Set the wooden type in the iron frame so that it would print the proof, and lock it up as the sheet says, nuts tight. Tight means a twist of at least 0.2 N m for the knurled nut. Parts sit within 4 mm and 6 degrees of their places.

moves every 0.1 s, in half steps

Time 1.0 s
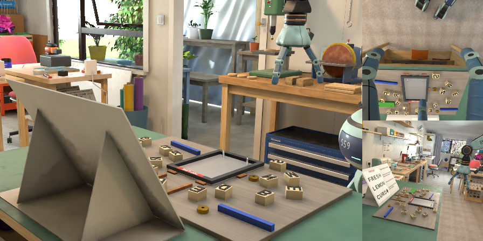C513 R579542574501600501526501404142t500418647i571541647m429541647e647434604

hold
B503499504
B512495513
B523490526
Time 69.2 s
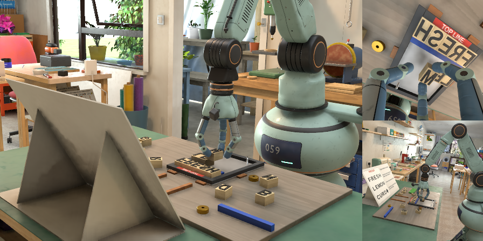C513 R525584530500600500430500571040t500473647i525514647m476514647e557449565

R501528502i496499499
R500524500
R498518501
R497512505
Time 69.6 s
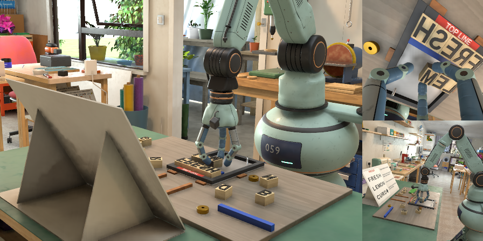C513 R525590530500600500429500570040t500473647i524514647m476514647e555452563

R495508505
Rt500495500i500501499m500502500
Ri500502499m499503500
R501500498i501503499m498504500
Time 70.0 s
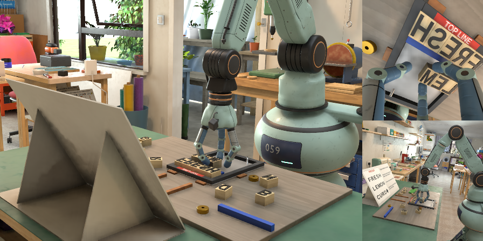C513 R524591531500600500429500570044t500469647i525515646m475515647e554453563

Ri501503499m498503499
Ri502502499
Ri502501501m498500500
Ri502500501
hold
R500494500
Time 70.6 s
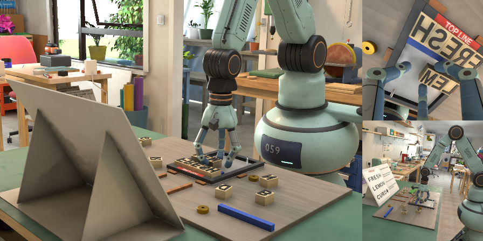C513 R524591531500600500429500570049t500468647i528517646m472517646e554453562

R500486500t500498499i502500500m498501500
R500474500
R498462499
R486464493500504500500t500499500
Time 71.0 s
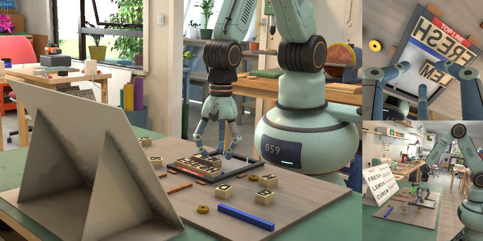C513 R524584530500600500429500570052t500466646i529517646m470518646e557450565

R467472484500508500500
R436476469500512500500
R410480458499514498500
R396484453499514498500
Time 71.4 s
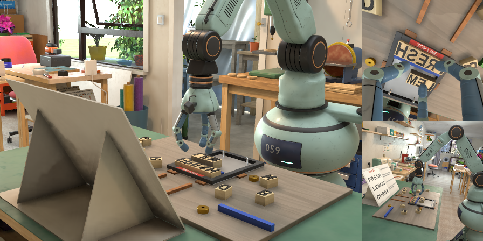C513 R508579522501600500436501577053t500466646i530517646m470518646e553452564

R398490453500514500500
R400494452501514502500
R398498451501514502500
R398504453501514502500
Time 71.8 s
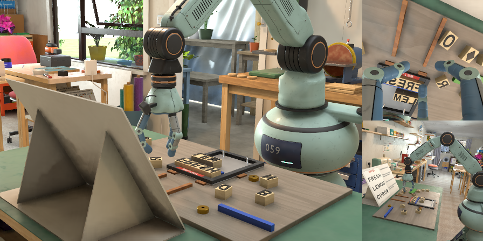C513 R486578511501600501445500583053t500466646i530517646m470518646e541464558

R401510454500514500500
R427516466498512501500
R455518479499510502500
R478510489
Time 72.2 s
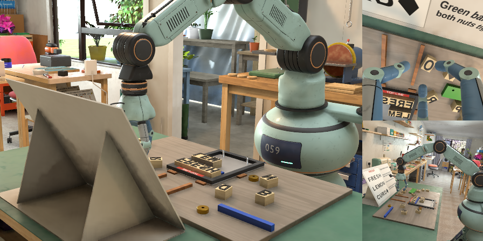C513 R472581505501600501452500588053t500466646i530517646m470518646e532478553

hold
R500500500
hold
R500504500
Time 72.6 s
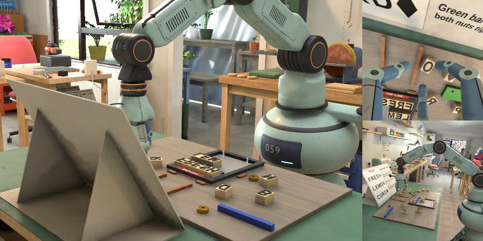C513 R472581504500600501452500588053t500466646i530517646m470518646e532479553

R500516500500496500500
R500530500500494500500
R498538501500494500500
R498540501
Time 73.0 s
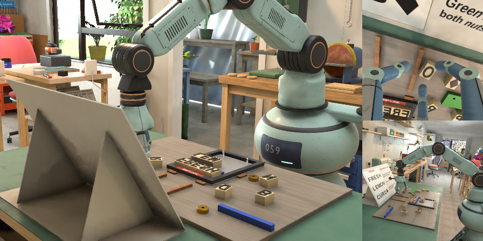C513 R471588504501600501449500586053t500466646i530517646m470518646e530482552

R500532500
R500520500t500504500i496498500m504497500
R500510500
Rt500504500
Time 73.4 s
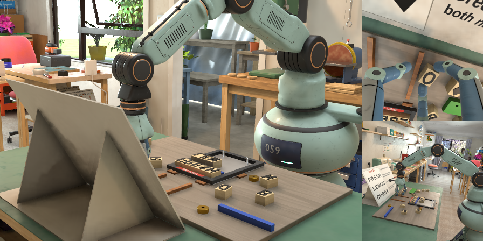C513 R471592504501600501449500586047t500468646i527516646m472516646e529485551

Ri499500500m501499500
Rt500503499i496498499m504498499
Rt500503500i498499500m503499500
Ri496498499m504498499
Rt500501500
R500498500t500502500i496498499m504498499
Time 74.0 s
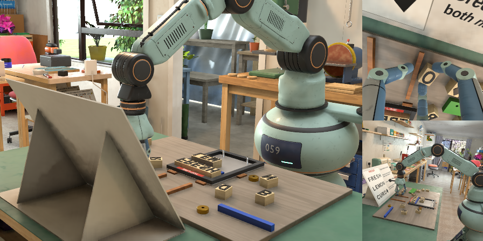C513 R471592504501600501449500586040t500473646i525514646m475514646e529485551

R500492500i496498499
R500484500
R500468500t500499501i499501501m501501501
R504456501500498500500
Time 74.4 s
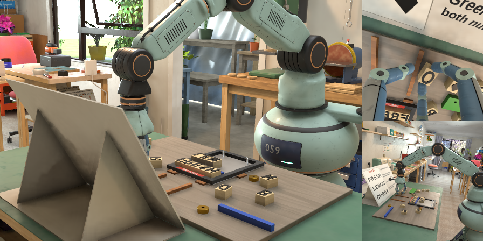C513 R471588504501600501449500586039t500474646i524513646m475513646e530483552

R518462506500496500500
R539472512500494500500t500499500
R568478523500492500500
R596480532500490500500m502500499
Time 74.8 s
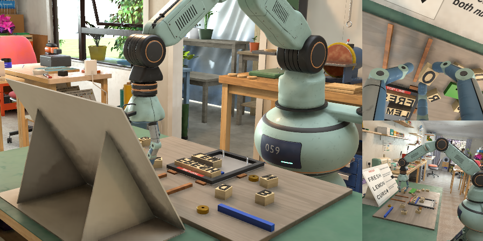C513 R480581507500600500445500583041t500473647i525514647m475514647e536472555

R609486537500488500500i498500499m503500499
R613492536502488499500
R614496538501488498500i497500499
R614500538501490498500m503499499
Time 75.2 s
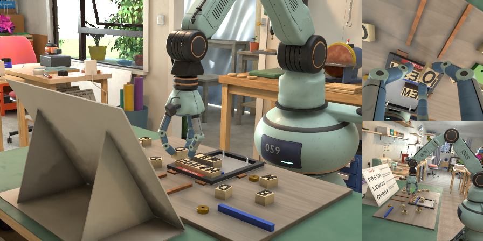C513 R504579516499600500437500578041t500472647i525514647m475514647e549456560

R612506539501490498500
R605514536501488498500i497499499
R579518524499490498500
R552520515499492498500m503499499
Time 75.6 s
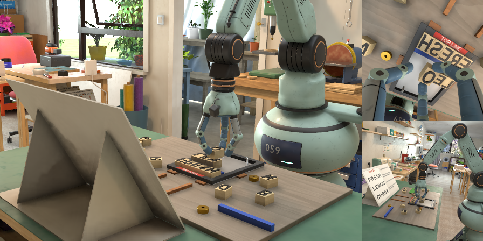C513 R526582524500600500431500573040t500472647i525514647m476514647e559449564

R523514508i496499499
hold
R500500500
hold
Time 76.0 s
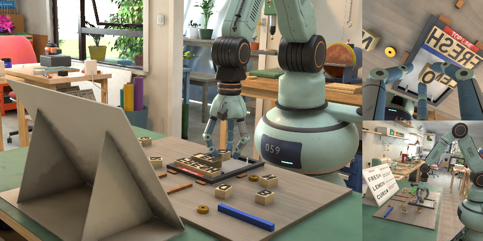C513 R529583525500600500430500571040t500472647i524514647m475514647e560449564

R500502500
R500512500m504500499
R501524502498502499500i496499499
R501528502
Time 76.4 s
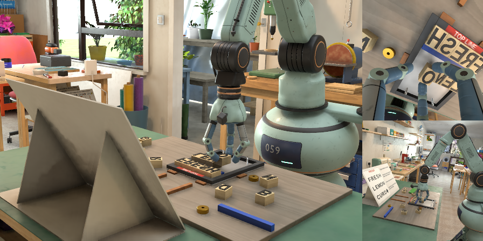C513 R529587525501600499431501572040t500472647i524514647m476514647e558450563

R500524500498500501500
R498518501
R497512505i495499499
R495506505
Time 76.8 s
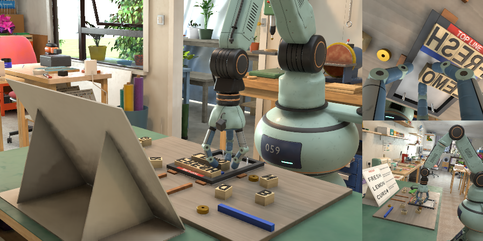C513 R529590526501600499430502572040t500472647i524514647m476514647e556452561

R497504503t500495500i500502500m500502499
R500502500m499502499
R501500498i502503499m499503499
R501500498m499502499
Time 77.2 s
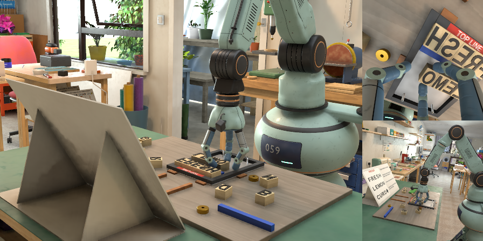C513 R529591526501600499430502572045t500468647i525515647m474515646e556453561

Ri502502499m499502499
Ri502501501m498500501
Ri502500501
hold
R500494500
R500486500t500498500i502501500m498501500
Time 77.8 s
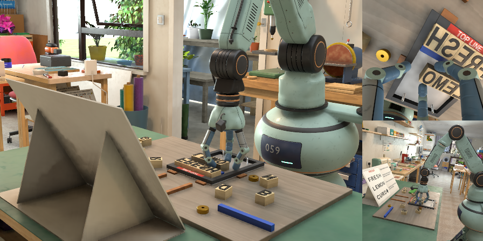C513 R529590526501600499430501572049t500467647i528517647m472516647e556452561

R500472500
R502462499
R513466488500504500500i501500500
R530476471502508499500
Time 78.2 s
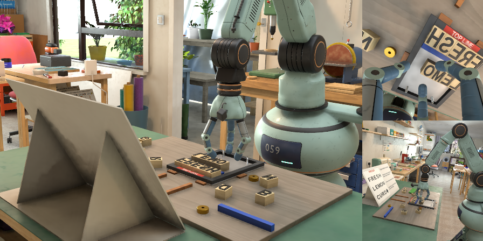C513 R530583525501600499431501573053t500466647i530518647m470517647e560449564

R553480444502512499500
R575482424502512499500
R585488413502514499500
R582498418501514498500
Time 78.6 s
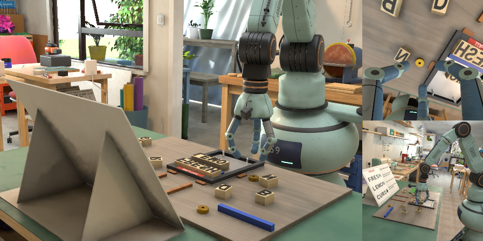C513 R545580510500600501438499579053t500466647i530517647m470517647e567449559

R561506440499512498500
R536510464499508498500
R518508481499504498500
hold
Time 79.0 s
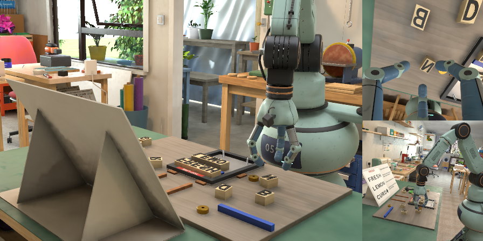C513 R554581501501600501444499583053t500465647i530517647m470517647e571451553

hold
hold
R499516502
R496532501
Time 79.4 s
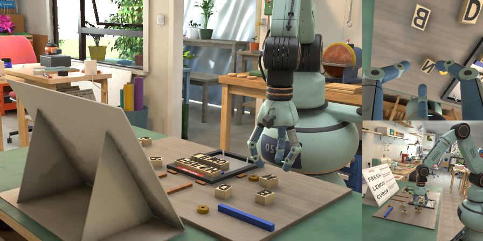C513 R554583501501600501444500583053t500465647i530517647m470517647e570452552

R496538499499500502500
R498538501
R501532502
R500520500t500505500i495497500m504497500
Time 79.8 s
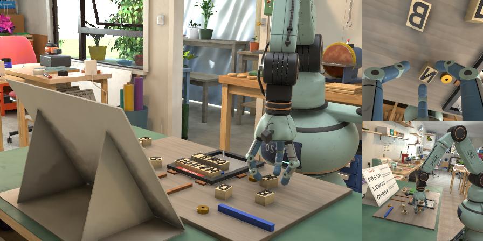C513 R554591501500600500444500583053t500465647i530517647m470517647e568456548

R500510500
Rt500505500m504497500
Ri498499499
Rt500504499i495497499m505497499
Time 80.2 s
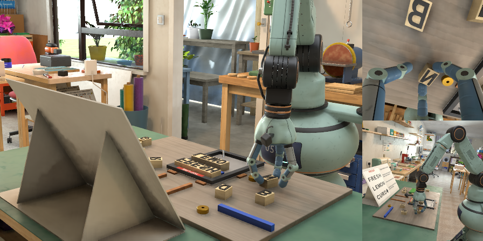C513 R554592501500600500444500583043t500471647i525515647m474515647e568457547

Rt500502499i497498499m503499499
R500498500t500503499i495498499m504498499
R500492500t500500501i499501500m501500500
R500484500t500499501
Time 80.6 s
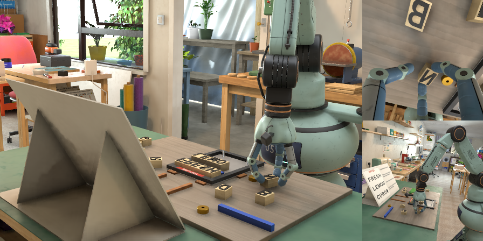C513 R554591501500600500444500583039t500474646i524513646m475513646e568456548

R500470500m502501500
R493456506
R461458539500490500500
R426470573502480499500m503500500
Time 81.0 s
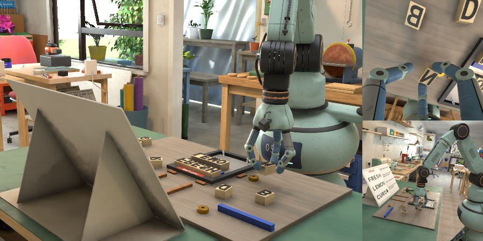C513 R550583505500600500441500581041t500472647i525514647m475514647e568451554

R410492588502478499500
R413508585500478500500i498500500
R448510553501486502500m503499499
hold
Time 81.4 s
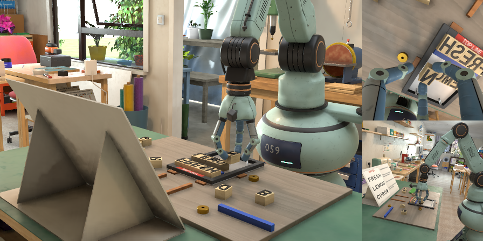C513 R534583520501600500431501572041t500472647i525514647m475515647e562449562

R500502500
Ri497499500m503499499
Ri496499499
R498502501m503499499
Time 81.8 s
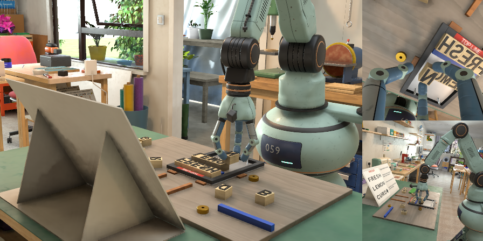C513 R534583521500600500430500571040t500472647i525514647m476514647e562449562

R498512501497498497500
R499522502495498495500
R499522504497498497500i496499499
R497514503
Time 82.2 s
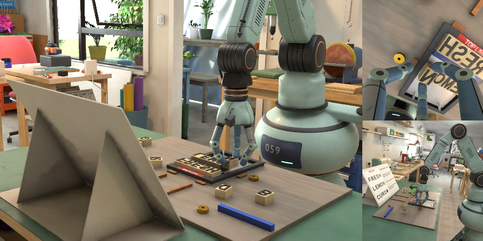C513 R533586521502600498429503571040t500472647i525514647m476514647e559451561

R497506503
R497504503
R499508502
R500512500
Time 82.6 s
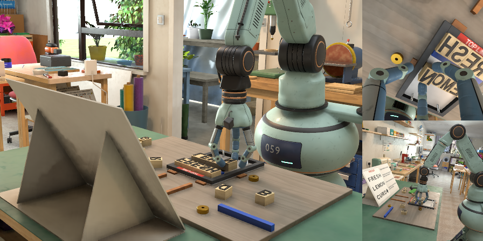C513 R533588522502600498429503570040t500472647i525514647m476514647e558452560

R502512499i495499498
R502510499t500495500i500502498m499502499
R500508500m499503499
R499504498i502503499m499503499
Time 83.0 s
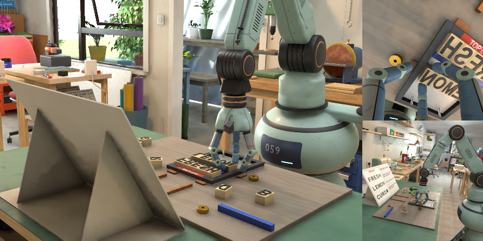C513 R533591521502600498429503570044t500469647i525515646m474515646e557453559

Ri502502500m499502500
Rm498502500
Ri502500501m498500501
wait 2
R500494500
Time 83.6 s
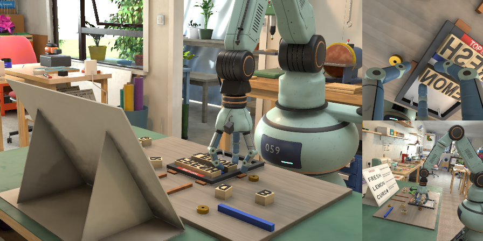C513 R533591521502600498429503570049t500468647i528516646m472517647e557453558

R500486500
R502472501
R501462498500498500500t500506500i496498500m505497500
R499464480500480500500
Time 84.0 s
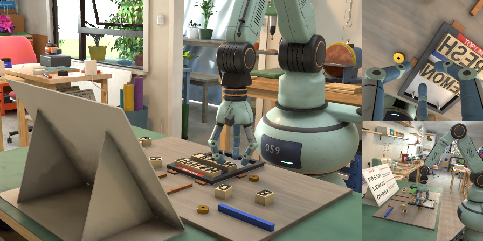C513 R533585521502600498429503570048t500468647i527516646m473516647e560450562

R497472457500458500500i496498500m505497500
R495478421500438500500t500503500i496497500m504498500
R493482390501428502500t500505498i494496498m506496497
R492488376501424502500t500501500i498498500m501499500
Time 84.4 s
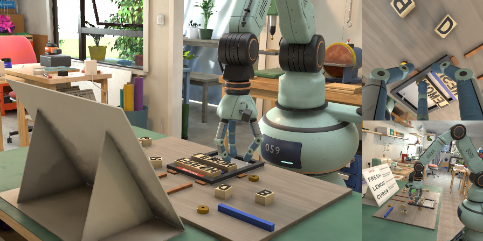C513 R532580508503600499408503540037t500474647i523513646m478513647e561453556

R491492374500422500500
R492498376498422501500t500499501i501501501
R492504378497422503500
R492510378497422503500
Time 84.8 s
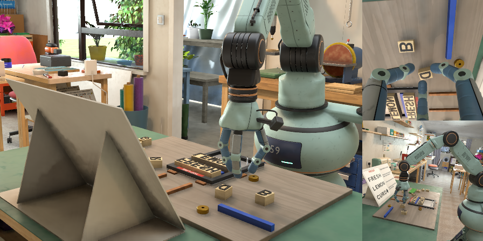C513 R531579477502600501403502474034t500475647i521512646m478512647e560466541

R493514380499424502500
R494520408498436501500
R495522443496448501500
R497512474496470501500
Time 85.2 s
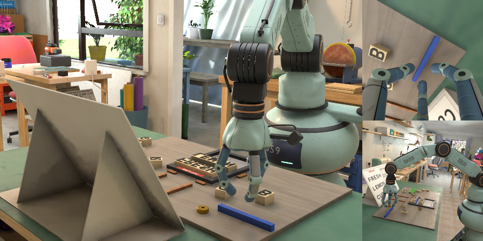C513 R530583457501600501428502431034t500475647i521513646m478512647e559483529

hold
hold
hold
R498516499
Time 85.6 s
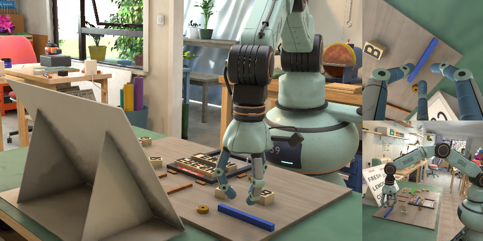C513 R530583456501600500431501428034t500475647i521513646m478512647e559484529

R495532497501502502500
R498542499
R499540498
R500532500
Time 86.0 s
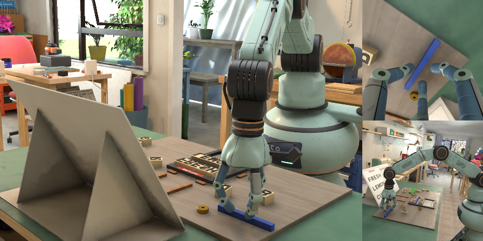C513 R530592455500600501430501428034t500475647i521513646m478512647e558488526

R498520501t500505500i495497500m505497500
R500510500i492495500
Rt500505500i496498500m505497500
Rt500505500i496497500m505497500
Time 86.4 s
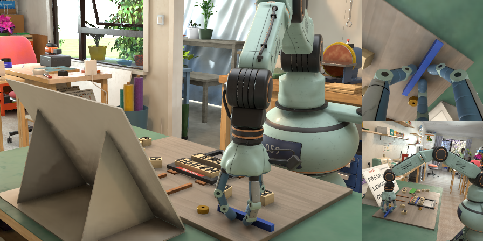C513 R529594455500600501430500428025t500479647i517510647m482510647e558490526

Rt500501499i499499499m502499499
Rt500505498i494496497m506497497
Rt500505498i493496497m506497497
R500494500
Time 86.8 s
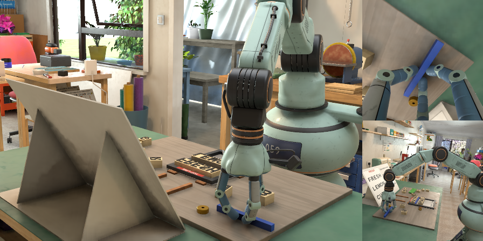C513 R530594455500600501430500428015t500483646i512508645m487508645e558490526

R500484500i497498499m502497499
R501468502i500498500
R499456504
R500460516i501497500m500497500
